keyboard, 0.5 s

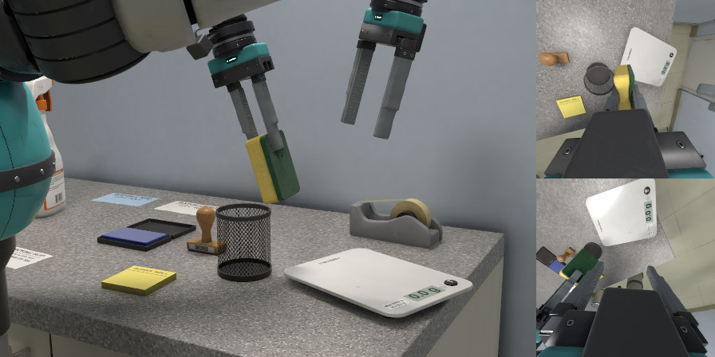R 122 120 894, -25 97 -1, 34 7 -94, 80. L -5 166 997, 29 95 -12, 85 -32 -42, 22. Camera 362, 0 21 98, 100 1 0

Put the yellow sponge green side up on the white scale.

R> d2 f17 w32 k2 e17 j6 L> d33 f14 s12 k7 q4 l18 x2
